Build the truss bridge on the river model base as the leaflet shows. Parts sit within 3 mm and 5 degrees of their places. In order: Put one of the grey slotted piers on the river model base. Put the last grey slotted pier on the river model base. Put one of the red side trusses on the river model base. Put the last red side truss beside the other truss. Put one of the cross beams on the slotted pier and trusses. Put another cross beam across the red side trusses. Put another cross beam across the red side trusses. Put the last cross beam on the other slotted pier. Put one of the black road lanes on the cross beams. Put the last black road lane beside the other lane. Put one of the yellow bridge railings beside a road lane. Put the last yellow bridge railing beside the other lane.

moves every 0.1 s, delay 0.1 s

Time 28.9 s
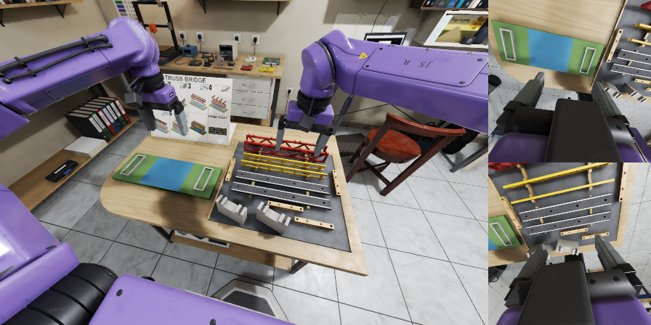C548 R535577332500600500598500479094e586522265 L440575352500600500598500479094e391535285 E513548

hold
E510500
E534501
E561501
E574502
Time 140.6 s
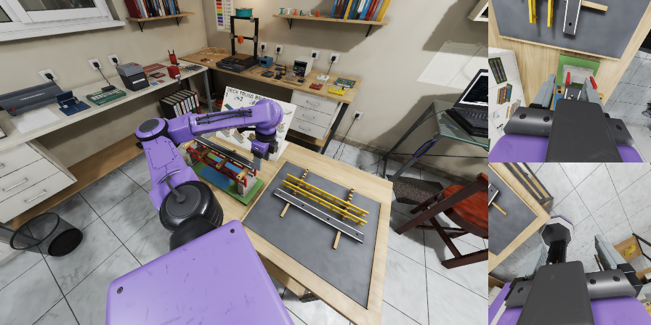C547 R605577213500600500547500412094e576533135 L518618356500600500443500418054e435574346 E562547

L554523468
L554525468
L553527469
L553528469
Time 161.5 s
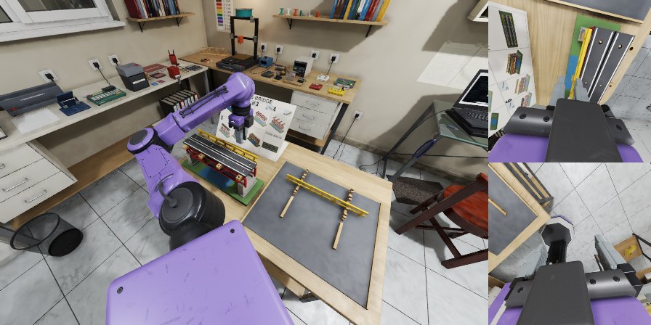C547 R605578213500600500547500412094e576533135 L498607381500600500443500418020e427580340 E562547

L558507476
L557511476
L557513477
L556516476
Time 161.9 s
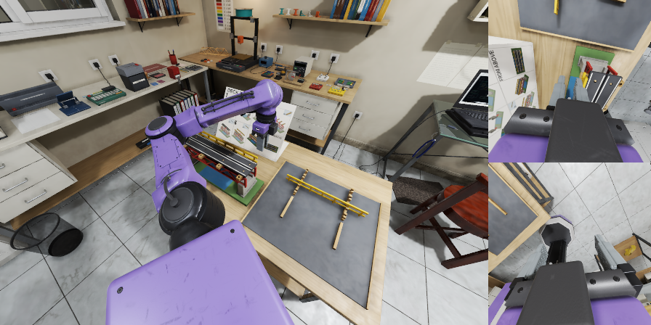C547 R605578213500600500547500412094e576533135 L521611371499600500443500418020e442573350 E562547

L556518477
L555520477
L555521478e547494512
L554523478
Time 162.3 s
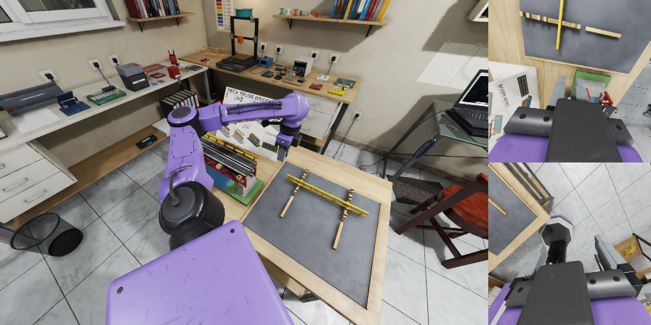C547 R605578213500600500547500412094e576533135 L541618363499600500443500418020e458569356 E562547

L554524478
L554525478
L553526479
L552528479
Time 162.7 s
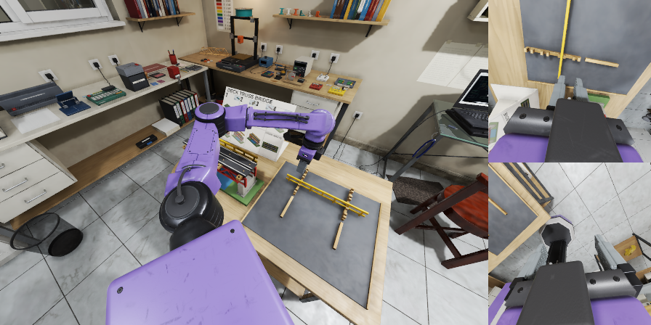C547 R605578213500600500547500412094e576533135 L561627355499600500443499418020e477568357 E562547

L551528480
L548528481
L543527484e542512489
L532523488
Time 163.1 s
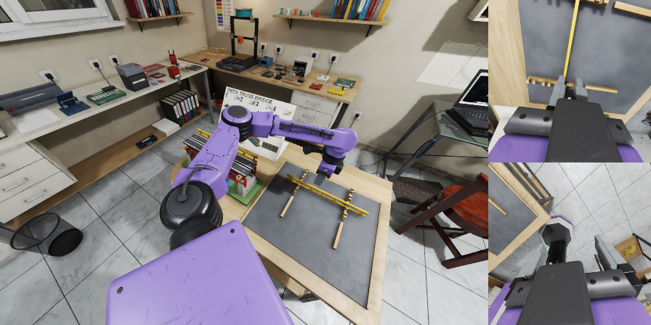C547 R605578213500600500547500412094e576533135 L576636348499600500443499418020e492569355 E562547

L521519493
L511512497
L505507499
hold
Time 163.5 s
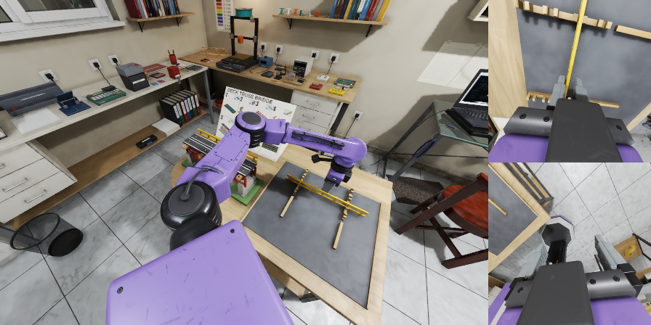C547 R605578213500600500547500412094e576533135 L584642345500600500443500418020e502573352 E562547

hold
hold
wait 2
L499509501
L499518501
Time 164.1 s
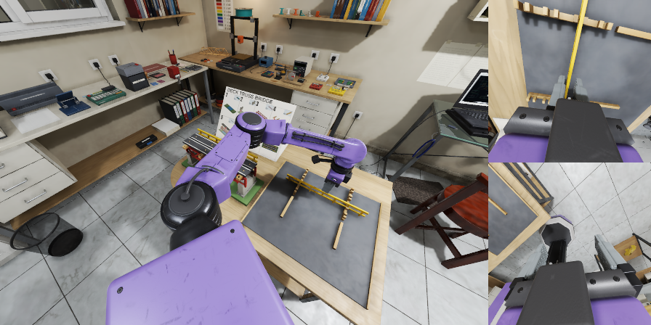C547 R605578213500600500547500412094e576533135 L584643346500600500443500418020e502573352 E562547

L499524501
L500522501499499500500
L499515501
hold
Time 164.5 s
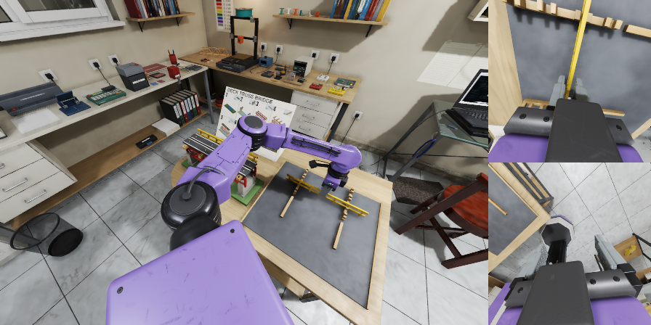C547 R605578213500600500547500412094e576533135 L584651346500600499444499417020e502576352 E562547

hold
hold
L500500500500500500480
hold
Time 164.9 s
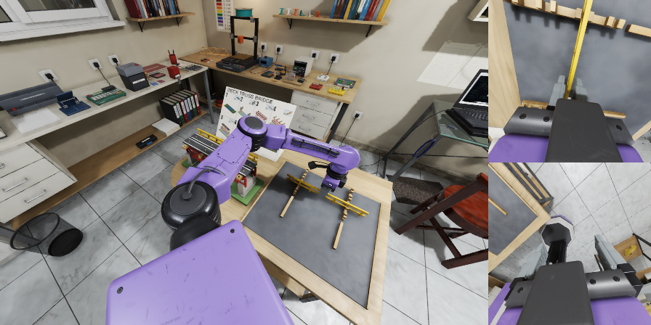C547 R605578213500600500547500412094e576533135 L584651346500600499444500417005e502576352 E562547

hold
hold
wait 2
L500491500
L500480500e497493502
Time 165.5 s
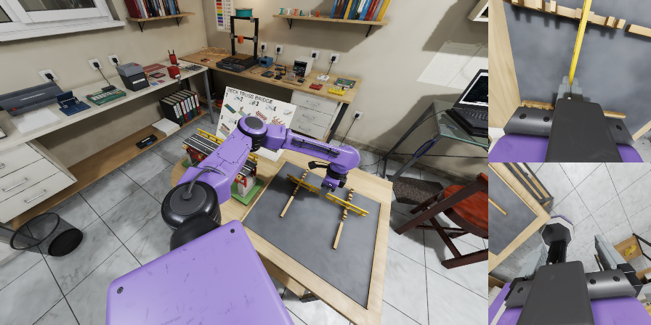C547 R605578213500600500547500412094e576533135 L584651346500600499444499417005e502576352 E562547

L499465500e495489503
L496456501
L488448502
L478446504
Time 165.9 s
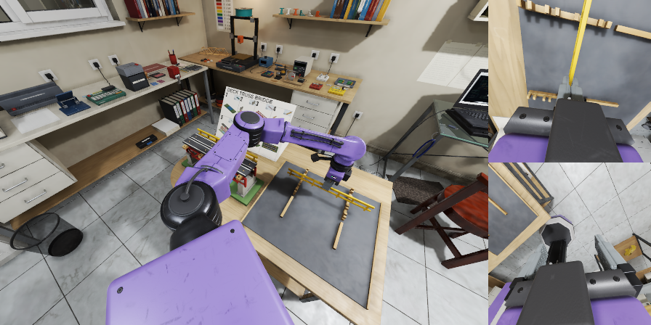C547 R605578213500600500547500412094e576533135 L582636346500600500444500417005e499570353 E562547

L467447506e466481509
L459452507500500501500
L452458508
L448463509
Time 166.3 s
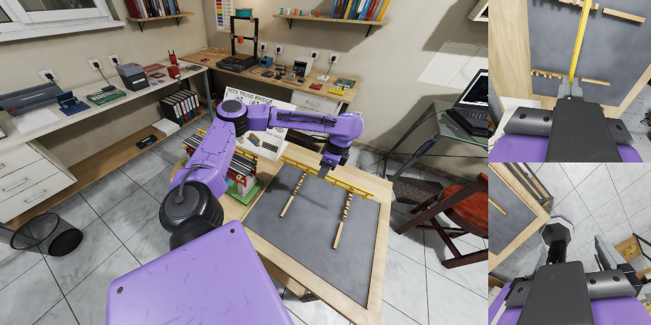C547 R605578213500600500547500412094e576533135 L569618349501600500444501417005e485564356 E562547

L445468510
L443472510
L440476511
L439480511
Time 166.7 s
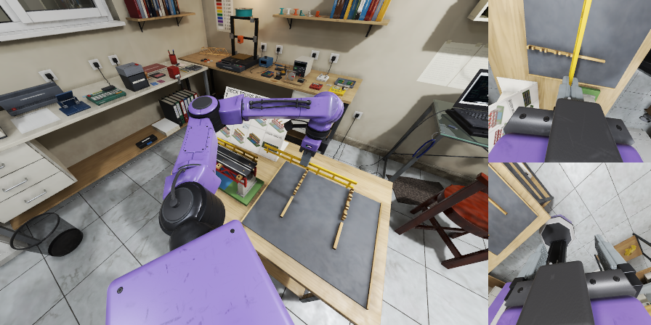C547 R605578213500600500547500412094e576533135 L548607352501600500444501417005e465563356 E562547

L438483511
L438485511
L437488511
L437490512
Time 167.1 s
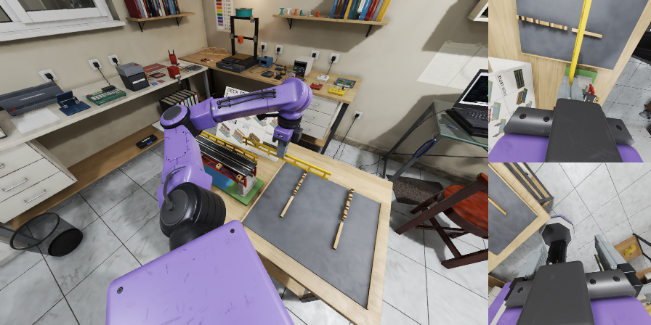C547 R605578213500600500547500412094e576533135 L526601356501600500444501417005e445571352 E562547

L437493512500499501500e454526476
L437496512e456523472
L436499512e455517467
L435501512e455510462
